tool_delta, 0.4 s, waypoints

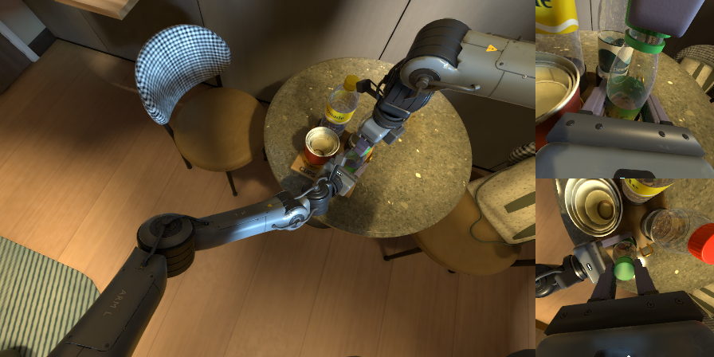R 254 558 309, 0 100 -1, 77 1 64, 34. L 262 668 318, 67 31 67, 71 -2 -70, 56. Base. Camera 1542, 0 93 36, 100 0 0

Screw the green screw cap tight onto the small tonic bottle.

R500501503499501585467 L499500500500500500498 B500500500
